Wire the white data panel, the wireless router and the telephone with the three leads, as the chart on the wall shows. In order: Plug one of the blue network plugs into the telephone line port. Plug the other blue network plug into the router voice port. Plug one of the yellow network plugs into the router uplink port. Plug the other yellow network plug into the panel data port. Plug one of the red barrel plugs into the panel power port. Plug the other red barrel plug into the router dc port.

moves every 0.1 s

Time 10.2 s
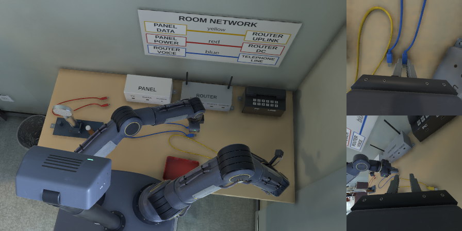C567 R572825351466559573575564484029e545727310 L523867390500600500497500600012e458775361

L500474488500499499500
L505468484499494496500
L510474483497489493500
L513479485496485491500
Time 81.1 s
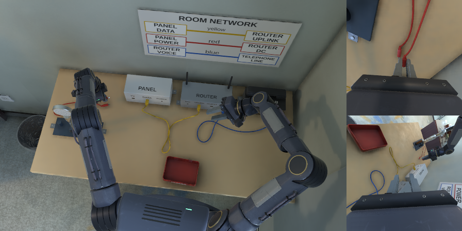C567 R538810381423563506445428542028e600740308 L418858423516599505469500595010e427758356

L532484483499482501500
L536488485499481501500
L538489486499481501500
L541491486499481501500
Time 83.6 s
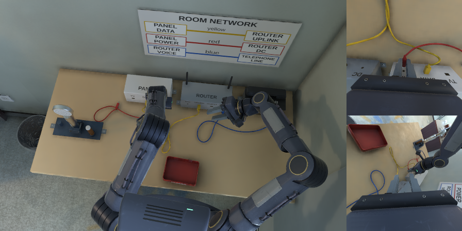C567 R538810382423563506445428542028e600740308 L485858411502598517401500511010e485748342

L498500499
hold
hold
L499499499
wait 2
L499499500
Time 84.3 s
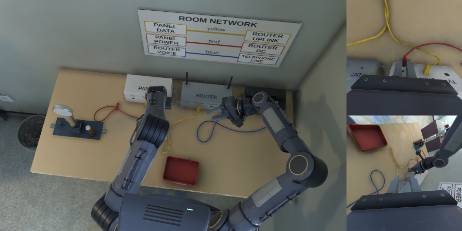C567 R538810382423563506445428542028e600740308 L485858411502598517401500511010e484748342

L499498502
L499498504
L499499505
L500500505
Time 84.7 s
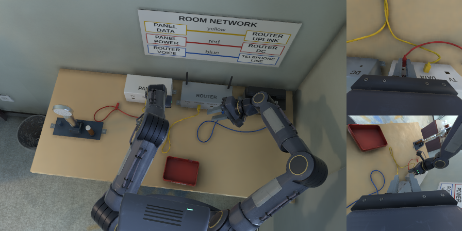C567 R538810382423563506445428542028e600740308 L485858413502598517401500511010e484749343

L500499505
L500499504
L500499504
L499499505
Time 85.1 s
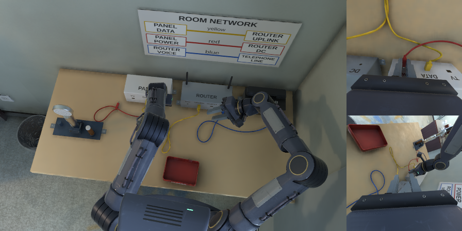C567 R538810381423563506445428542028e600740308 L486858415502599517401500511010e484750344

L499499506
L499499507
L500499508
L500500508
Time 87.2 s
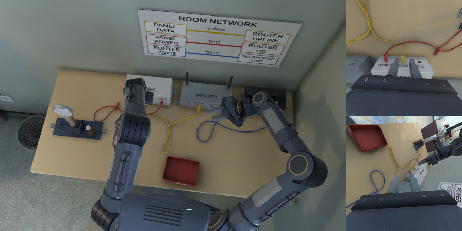C567 R538810382423563506445428542028e600740308 L463841410503599516402500519029e471735339

L448495503500504500500
L448500505500505500500e470503510
L449506508501505500500
L451512509501504501500
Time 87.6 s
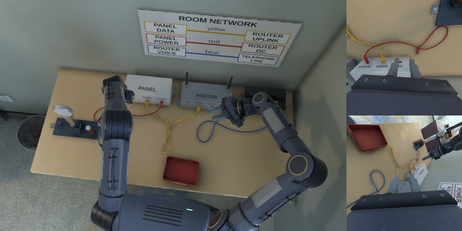C567 R538810382423563506445428542028e600741308 L442842413505599516403500525029e457736342

L457519509501504501500
L466526508500504500500
L480528507500503500500
L491524505
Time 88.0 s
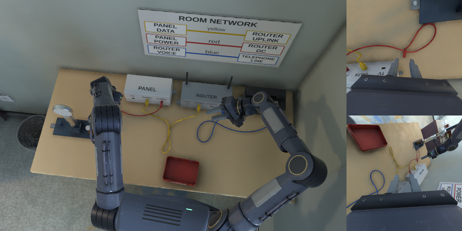C567 R538810382423563506445428542028e600740308 L430853417505599516405500530029e448743350

L498514502
hold
hold
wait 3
L501499499
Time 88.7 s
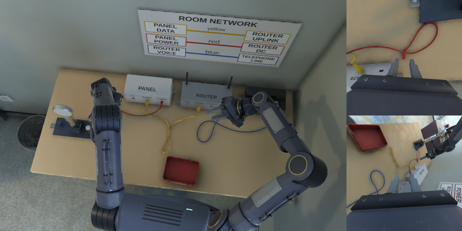C567 R538810382423563506445428542028e600740308 L430855417505599516405499530029e447746351

hold
hold
hold
L502509504
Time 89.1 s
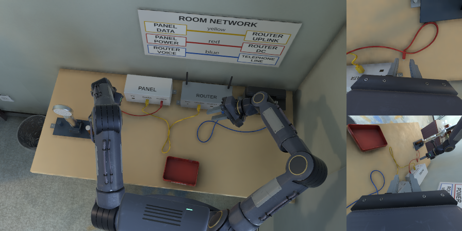C567 R538810382423563506445428542028e600740308 L430855417505599516405499530029e447746351

L504518509500500499500
L504523509
L502520506
L500517501
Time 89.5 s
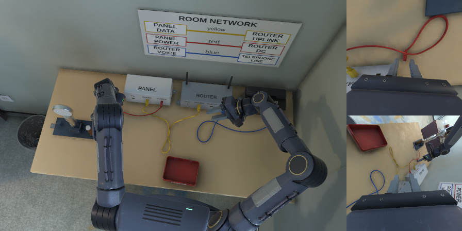C567 R538810382423563506445428542028e600740308 L432863420505599516405500530029e447753356

L499513499
L499509495
L499504494
hold
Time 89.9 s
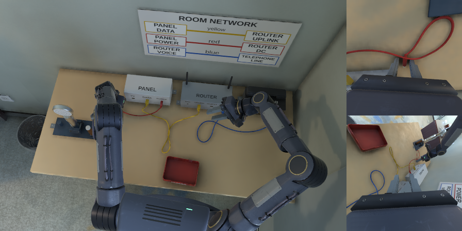C567 R538810382423563506445428542028e600740308 L431868419505599516405500530029e446755356

L499499498
hold
L499499499500500500471
hold
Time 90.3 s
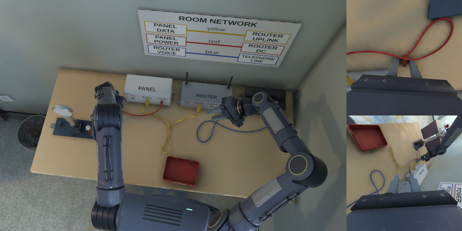C567 R538810382423563506445428542028e600740308 L431868419505599516405500530029e446754356

hold
hold
hold
hold
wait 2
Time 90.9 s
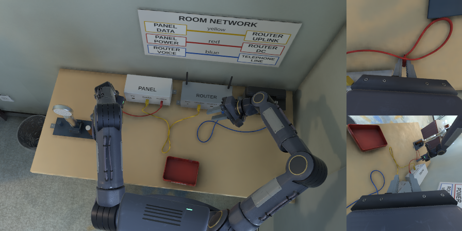C567 R538810382423563506445428542028e600740308 L431868419505599516405500530011e446754356

L501488494
L504476489e508480489
L516470484501499500500
L530472481500498500500
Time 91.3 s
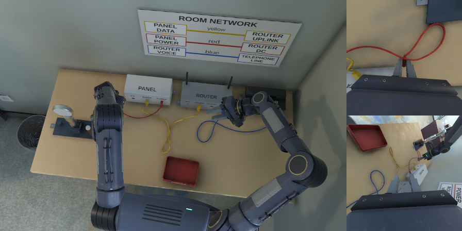C567 R538810382423563506445428542028e600740308 L434860415505598517404500529011e449747352

L542477481500497500500
L549481484499497500500
L551487487499497500500
L552489489500497500500
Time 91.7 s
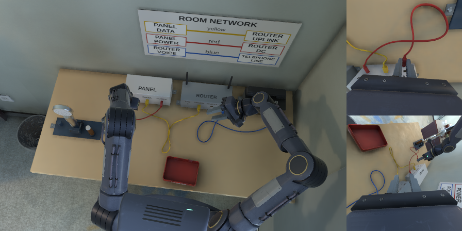C567 R538810382423563506445428542028e600740308 L452852409505598517403500525011e461739345

L553492491500497500500e540497486
L554494492500497500500
L554496493500497500500
L554498494500497500500
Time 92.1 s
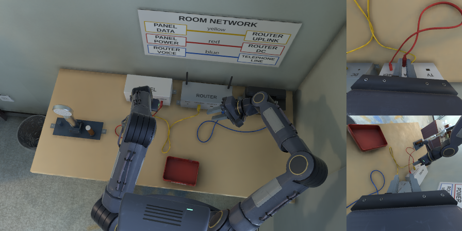C567 R538810382423563506445428542028e600740308 L475850406503598517402500521011e477738339

L554499496500497500500
L554501497500497499500
L554503498500497499500
L552505499500497499500e534521491
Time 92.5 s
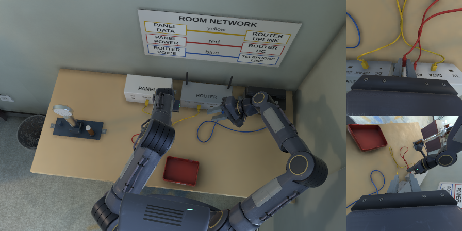C567 R538810381423563506445428542028e600740308 L497850405503599517401500516011e490743334

L548509502501497500500e532525494
L542512504501497500500
L529514506
L517514508500499499500
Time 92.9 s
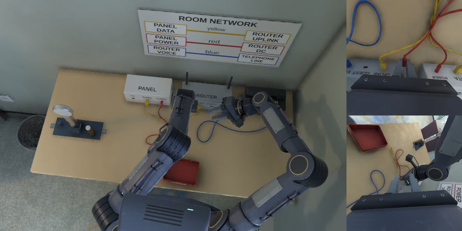C567 R538810382423563506445428542028e600740308 L514855406502598518401499513011e501752333

L506510505
hold
L499499499
hold
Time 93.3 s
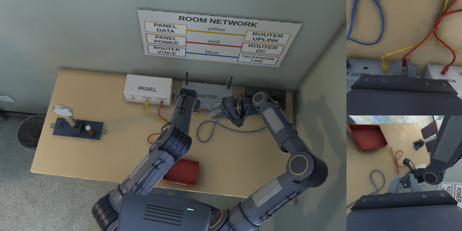C567 R538810381423563506445428542028e600740308 L516858408502598517401500512011e502755334

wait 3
L499499500
L499499501500499500500
L499499503
L499499505
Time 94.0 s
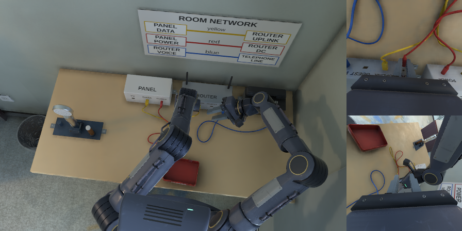C567 R538810381423563506445428542028e600740308 L516858409502598517401500511011e502756335

L499498505
L499499505
L500499504
L500499504
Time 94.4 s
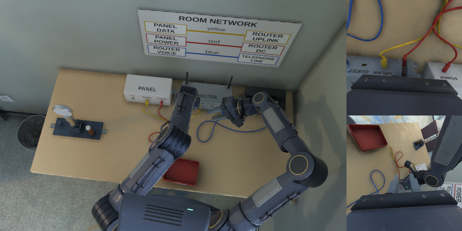C567 R538810382423563506445428542028e600740308 L517858411502599517401500511011e501757336

L499499505
L499499506
L500499507501500500500
L500499507
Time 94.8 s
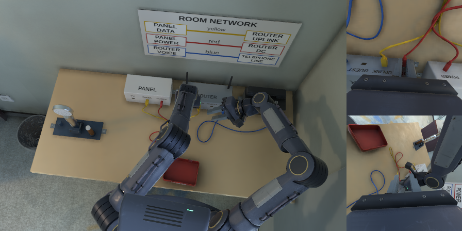C567 R538810381423563506445428542028e600740308 L517858412502599516401500511011e501759337

L500499508
L500499508
hold
hold
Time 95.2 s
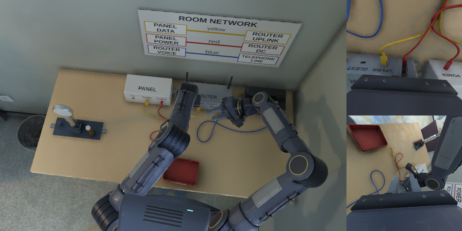C567 R538810381423563506445428542028e600740308 L517858413501599516401500512011e501760338

hold
L499499502501500500500
L499499500500500500519
hold
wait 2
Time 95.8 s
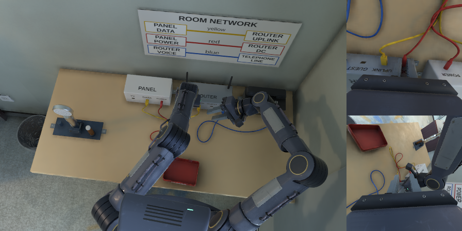C567 R538810382423563506445428542028e600740308 L517858413501599516401499512021e501760338

hold
hold
L500497498
L499487493
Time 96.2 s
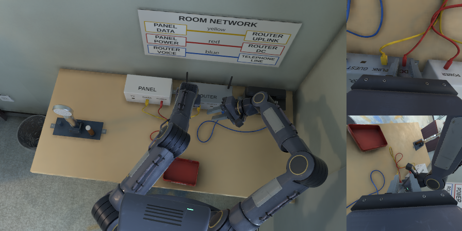C567 R538810382423563506445428542028e600740308 L517857413501599516401500511030e501760338

L497475487500500500530
L492467477
L486465469e497463472
L481467466
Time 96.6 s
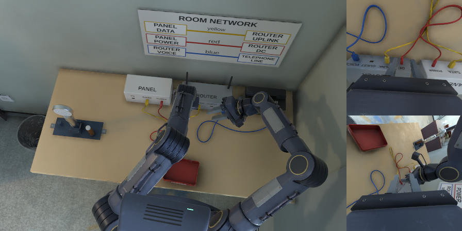C567 R538810381423563506445428542028e600740308 L513844403502599516401500512044e500747330

L479472468
L481478474
L486484481
L492491489
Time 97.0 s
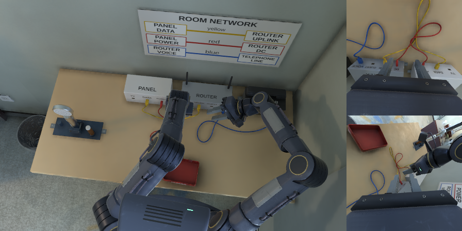C567 R538810381423563506445428542028e600740308 L507836394502599516401500512060e495735320

hold
hold
hold
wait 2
L498499499
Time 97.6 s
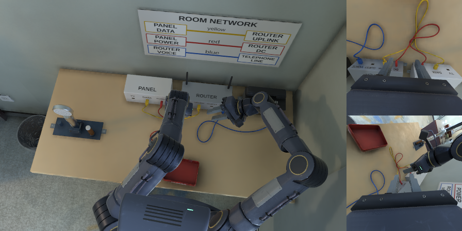C567 R538810382423563506445428542028e600740308 L507836393501599516401499512060e495734319

hold
hold
hold
hold
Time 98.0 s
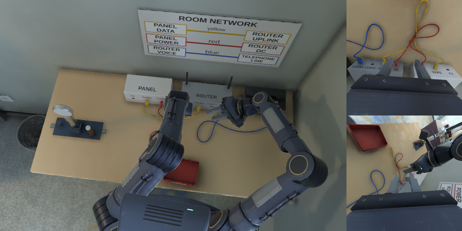C567 R538810382423563506445428542028e600740308 L506836393501599516401499512060e495734319

hold
hold
hold
hold
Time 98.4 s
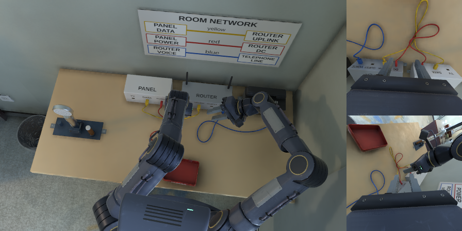C567 R538810382423563506445428542028e600740308 L506836393501599516401499512060e495734319

done
